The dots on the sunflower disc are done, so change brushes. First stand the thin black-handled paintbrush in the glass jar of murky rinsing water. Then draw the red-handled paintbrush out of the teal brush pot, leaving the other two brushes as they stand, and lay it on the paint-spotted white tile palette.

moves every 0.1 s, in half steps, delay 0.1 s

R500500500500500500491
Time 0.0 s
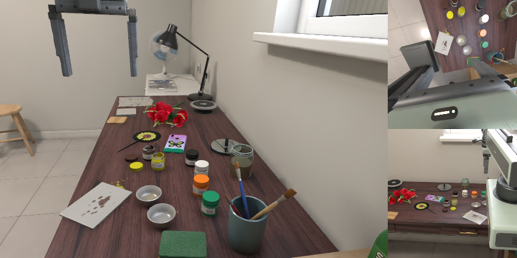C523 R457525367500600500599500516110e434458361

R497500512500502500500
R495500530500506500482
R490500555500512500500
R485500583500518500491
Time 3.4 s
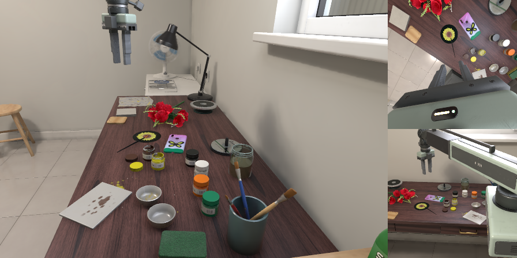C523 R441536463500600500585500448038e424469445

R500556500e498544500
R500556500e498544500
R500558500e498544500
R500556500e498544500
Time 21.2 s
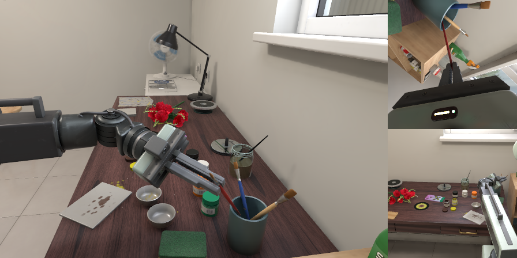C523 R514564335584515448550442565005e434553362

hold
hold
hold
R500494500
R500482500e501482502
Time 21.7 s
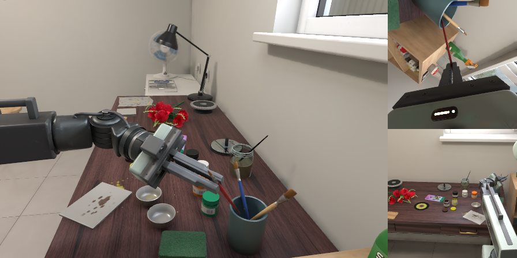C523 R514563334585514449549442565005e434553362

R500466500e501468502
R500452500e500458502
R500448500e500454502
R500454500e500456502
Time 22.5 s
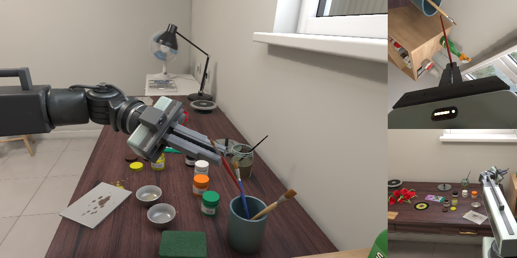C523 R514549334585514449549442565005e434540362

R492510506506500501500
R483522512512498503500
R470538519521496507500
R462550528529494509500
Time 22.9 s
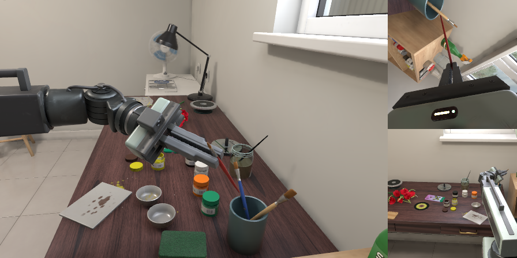C523 R512552336585519451549439562005e430540362

R458556537532492510500
R459558541534492513500
R466558543533490515500
R472556547533490515500
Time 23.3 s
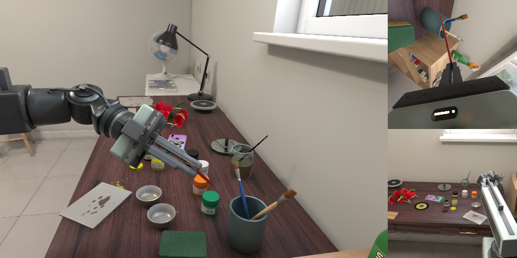C523 R503564344586536462551429549005e422540362

R473554549533490515500
R476552547531490516500
R479550542531492518500
R481548536531492518500
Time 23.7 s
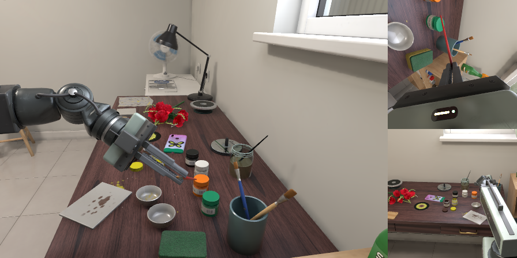C523 R498575354583552479556425535005e419540361

R480546530530492520500
R480544524530492522500
R479542519530492522500
R475536516530492522500
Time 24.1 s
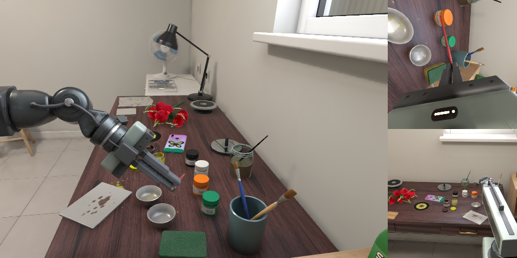C523 R493584360575566496565427522005e420540355

R471530515530492522500
R467526514530492522500
R463522515530492522500
R459518514528492521500
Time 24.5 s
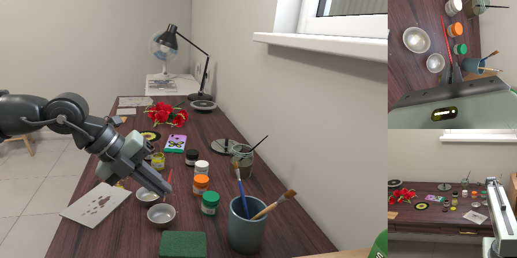C523 R487590364564575516575434511005e420540347

R456514518528488521500
R452512519525486523500
R445512521522486526500
R436514523517484529500
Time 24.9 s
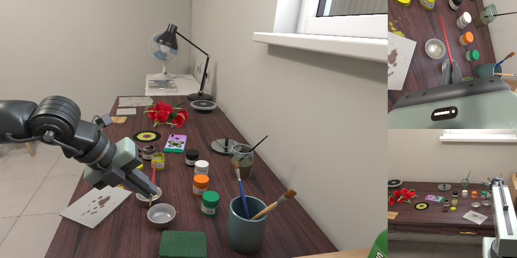C523 R477593367549580536584446506005e420540340

R431518522509484531500
R426524516500486531500
R428528509492488533500
R432530501485490533500
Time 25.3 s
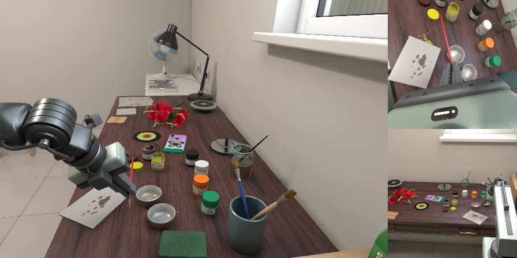C523 R462597372527586544593465512005e420540340

R439530495480492530500
R445528490476494529500
R452524486475496527500
R461518484476498523500
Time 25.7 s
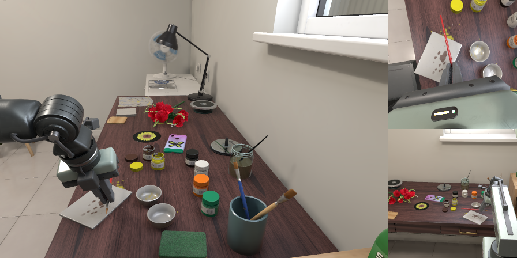C523 R449603370505595532597488521005e422540346

R472510487482500514500
R485506492490500508500
R495502497495500503500
R498500500
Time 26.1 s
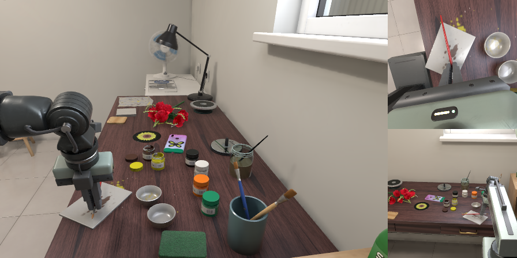C523 R444606368495598521598500522005e423540349

hold
hold
hold
R500504500
R500512500e502514500
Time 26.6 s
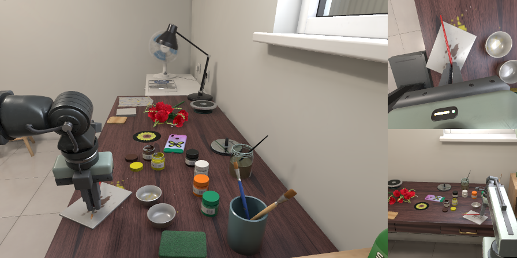C523 R444606368496598521598500522005e422540349

R500520500e502520500
R500518500e502520500
hold
hold
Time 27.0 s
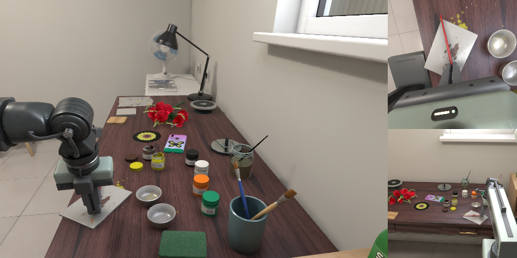C523 R444609368496598521598500522005e422544349

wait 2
R500500500500500500540
R500500500500500500540
R500500500500500500540
R500500500500500500540
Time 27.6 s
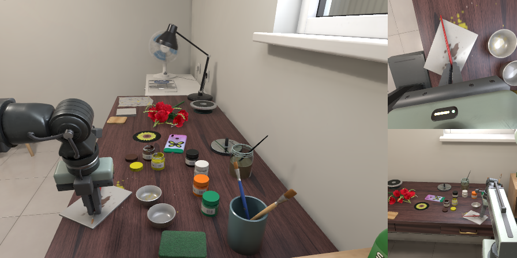C523 R444609368496598521598500522028e422543349

R500500502500500500522
hold
hold
hold
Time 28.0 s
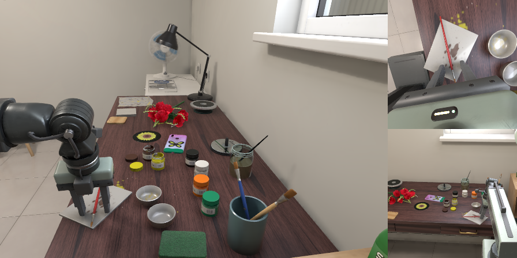C523 R444609368496598521598500522050e422543349

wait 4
R500498500
R500488500e502488500
R500470500e502472500
R500454500e502458499
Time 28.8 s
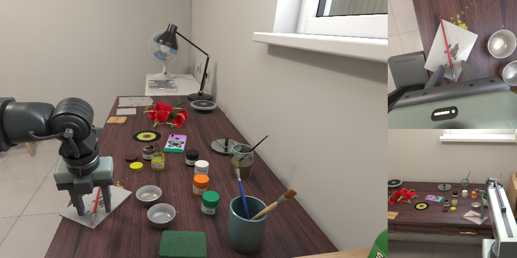C523 R444607368496598521598500522050e422541349

R500444500e503454497
R500442500e503456495
R500442500e503456497
R500444500e502456499
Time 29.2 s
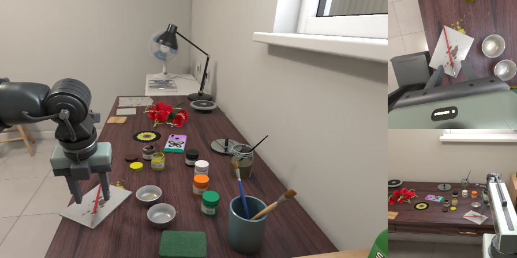C523 R444597368495597522598500522050e423530348

R500452500e501456504
R500468500e500466506
R500486500
hold
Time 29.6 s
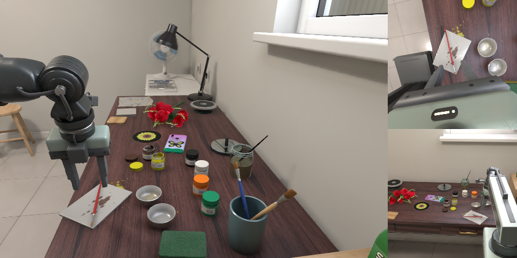C523 R444589368496598521598500522050e422523349

hold
hold
hold
hold
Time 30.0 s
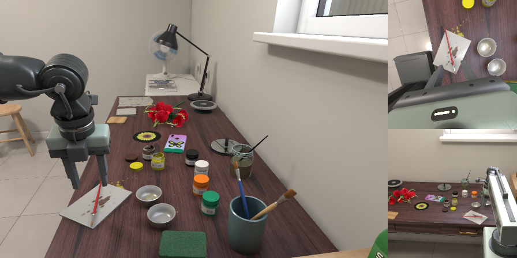C523 R444589368496598521598500522050e422524349

hold
hold
hold
hold
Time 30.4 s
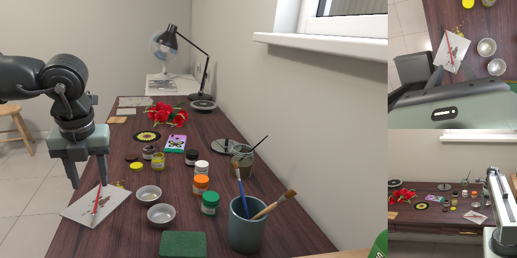C523 R444589368496598521598500522050e422524349

done
